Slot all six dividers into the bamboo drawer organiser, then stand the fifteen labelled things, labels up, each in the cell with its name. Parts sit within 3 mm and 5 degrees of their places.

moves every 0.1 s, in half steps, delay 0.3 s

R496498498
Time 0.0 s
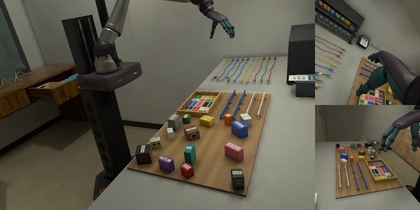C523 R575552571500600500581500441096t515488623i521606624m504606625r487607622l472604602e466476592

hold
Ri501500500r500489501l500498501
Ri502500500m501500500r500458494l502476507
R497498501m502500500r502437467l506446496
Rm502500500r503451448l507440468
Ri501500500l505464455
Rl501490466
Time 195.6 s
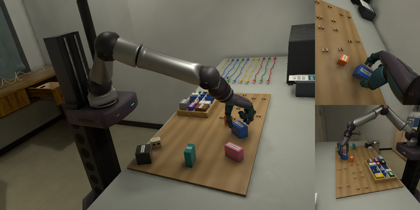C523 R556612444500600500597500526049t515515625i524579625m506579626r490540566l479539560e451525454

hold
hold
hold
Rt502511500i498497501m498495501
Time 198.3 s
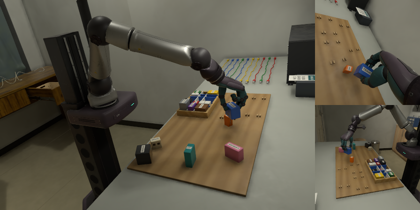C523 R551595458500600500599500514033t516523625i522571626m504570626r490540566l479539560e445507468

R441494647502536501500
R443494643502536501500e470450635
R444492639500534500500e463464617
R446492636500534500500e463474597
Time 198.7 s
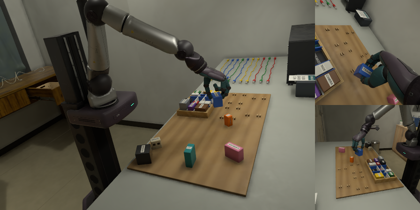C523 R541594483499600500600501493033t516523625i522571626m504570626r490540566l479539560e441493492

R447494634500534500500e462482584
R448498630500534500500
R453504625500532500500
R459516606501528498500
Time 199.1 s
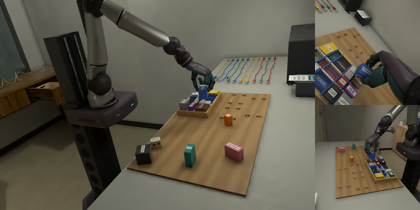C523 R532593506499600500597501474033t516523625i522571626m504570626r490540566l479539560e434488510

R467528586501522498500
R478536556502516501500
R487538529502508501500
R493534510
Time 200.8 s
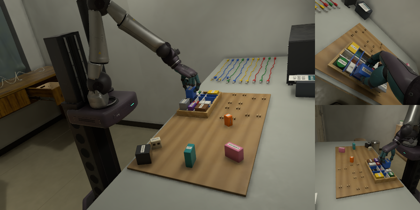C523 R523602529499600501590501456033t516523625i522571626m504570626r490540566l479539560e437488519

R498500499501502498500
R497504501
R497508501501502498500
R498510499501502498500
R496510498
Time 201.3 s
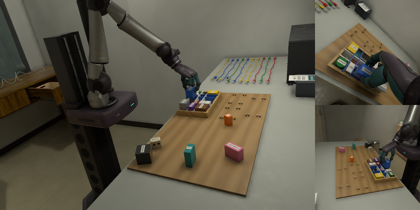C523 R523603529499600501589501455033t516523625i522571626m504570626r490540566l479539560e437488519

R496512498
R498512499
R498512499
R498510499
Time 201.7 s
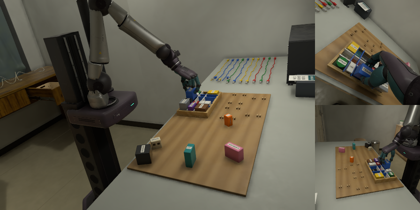C523 R523605529500600501589501454033t516523625i522571626m504570626r490540566l479539560e439489520

R498510499
R498510499
R498512499
R498512499
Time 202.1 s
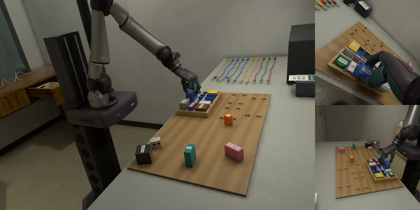C523 R523607529500600501589501454033t516523625i522571626m504570626r490540566l479539560e440489520

R498510499
R496510498
R496510498
R496512498
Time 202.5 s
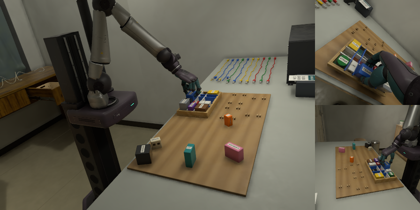C523 R523609529500600501589501454033t516523625i522571626m504570626r490540566l479539560e442490521

R498512499
R498510499
hold
hold
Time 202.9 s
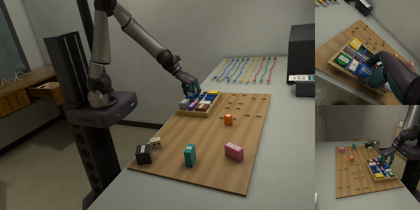C523 R523611529500600501589501454033t516523625i522571626m504570626r490540566l479539560e444491522

hold
R498496499t499503500i500497500m500496499
R498494499t500501500i500499500m500499500
R498492499t500499500i500501500m500501500
R498490499t500498500i500504500m500504500
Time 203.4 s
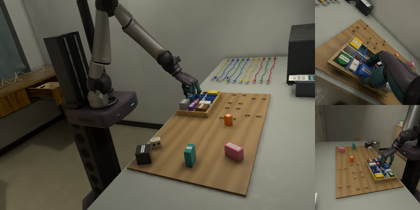C523 R523612529500600501589501454033t516523625i522571626m503570626r490540566l479539560e445491522

R498482499t500495500i500506500m500506500
R496474498t500491499i501508499m501509499
R490462487500498500500t500493499m502506499
R483452473500494500500t500497499i501503499
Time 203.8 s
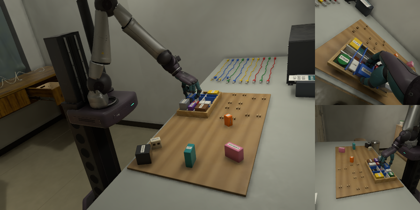C523 R523611529500600501589501454041t516519626i522575626m503574626r490540566l479539560e443490522

R466448446500488500500i501501500m502500500
R454452424500484500500i501500500
R448464414500482500500
R449476415500482500500
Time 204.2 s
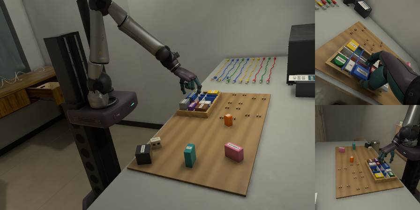C523 R520603523500600501591501458052t515513624i523580625m506580625r490540566l479539560e435488519

R452484419500482500500
R457490427498484499500
R464494437498486499500
R468498447498488499500
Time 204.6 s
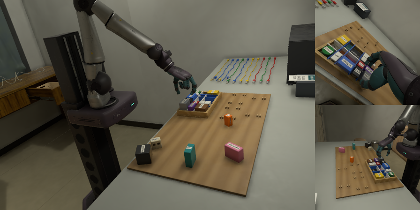C523 R513599511500600502594501466052t515513624i524580625m506580625r490540566l479539560e422486516

R471500451500488500500
R471500451500488500500
R473500451498488499500
R471500451498488499500
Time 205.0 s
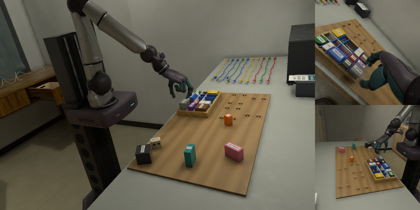C523 R507598501500600501596501473052t515513624i524580625m506580625r490540566l479539560e417486516

R469502445500488500500
R466502442500488500500
R466502442500486500500
R463504434498484499500
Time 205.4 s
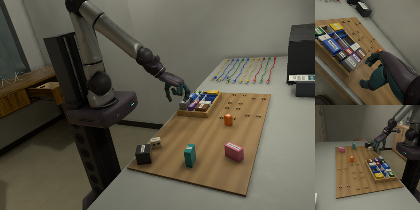C523 R503599492500600501598500479052t515513624i524580625m506580625r490540566l479539560e416486517

R451506411498480499500
R437508388498476499500
R427508371498472499500e527504446
R424508367498472499500
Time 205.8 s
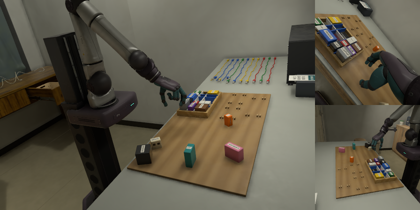C523 R497599481500600501599501488052t515513624i524580625m506580625r490540566l479539560e417486515

R426510374500472500500
R430514385500474500500
R443518406500478500500
R455520426500484500500
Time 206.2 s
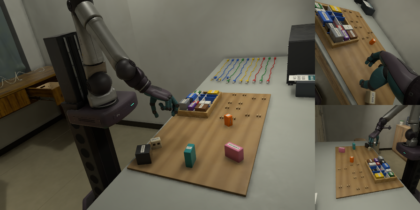C523 R485601460500600500600500503052t515513624i524580625m506580625r490540566l479539560e422487506

R468522447500490500500
R478522465498492499500
R487518479
R493514491
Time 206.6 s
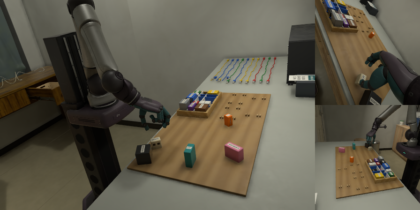C523 R477604446500600501599500514052t515513624i524580625m506580625r490540566l479539560e425489494

hold
hold
hold
hold
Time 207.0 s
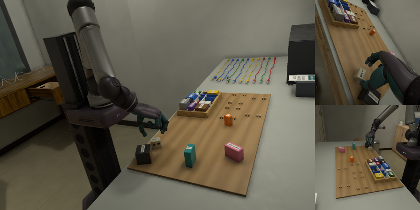C523 R476607443500600500599500516052t515513624i524580625m506580625r490540566l479539560e426491490

hold
hold
R499498502
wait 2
R499510502
R499522502502500501500
R499530502
R499532502
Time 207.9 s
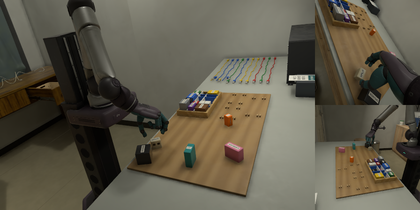C523 R476607443500600500599500516052t515513624i524580625m506580625r490540566l479539560e426491490

R499528502
R499524502
R499518502
R499512502
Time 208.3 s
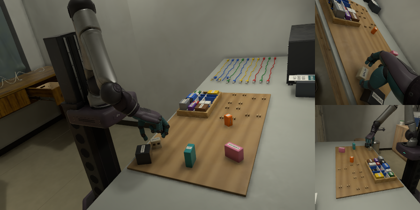C523 R476612443500600501599500516052t515513624i524580625m506580625r490540566l479539560e428492486

hold
hold
hold
Rt500508500i498496500m498495500
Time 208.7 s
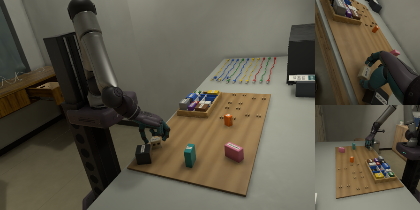C523 R476615443500600501599500516052t515513624i524580625m506580625r490540566l479539560e428493484

Rt501511500i498497501m498496501
Rt501511500i498497501m498496501
Ri499496500m499495500
Ri500494500m500494500
Rt500505499i500494499m500494499
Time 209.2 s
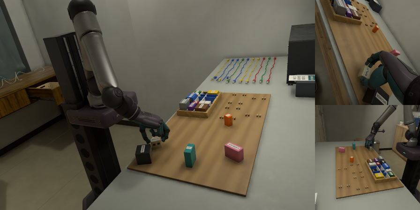C523 R476615443500600501599500516039t516523624i522577626m504576626r490540566l479539560e428493484

Rt500508499i500494500m500494499
Rt500511498i500493499m500494498
Rt500512498
Rt500513498i500493499
Rt500514498
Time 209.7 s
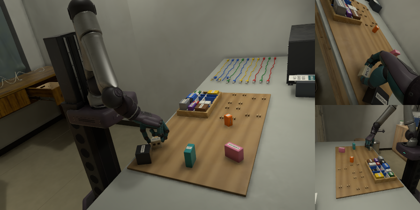C523 R476615443500600501599500516035t516523625i521573626m504573626r490540566l479539560e428493484

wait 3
R500490500
R501478503500502500500
R509460515498510499500
R521448533500520500500
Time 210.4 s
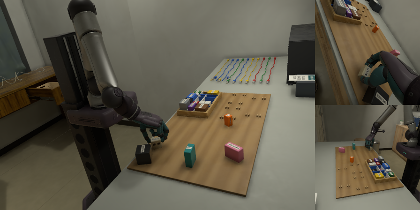C523 R476615443500600501599500516035t516524625i522573626m504573626r490540566l479539560e428493484

R539444562500536500500
R554448582500550500500
R559458591500556500500
R556466587500556500500
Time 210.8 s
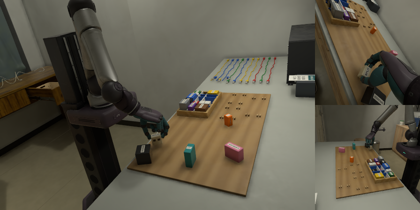C523 R478608446500600500600500509035t516524625i522573626m504573626r490540566l479539560e426489494

R552474581500552500500
R544478569500544500500
R534484552499534497500
R525486539499526497500
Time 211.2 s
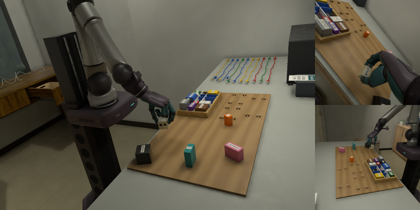C523 R488602461499600500598501478035t516524625i522573626m504573626r490540566l479539560e420486511

R520490530501520498500
R519490528500518500500
R519492528500518500500
R519492528501518498500
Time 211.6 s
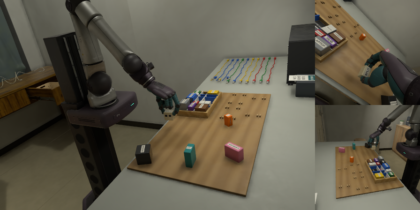C523 R493599470500600500591500460035t516524625i522573626m504573626r490540566l479539560e416486516

R519490528501518498500
R517490527501518498500
R517490527500518500500
R521490531500522500500
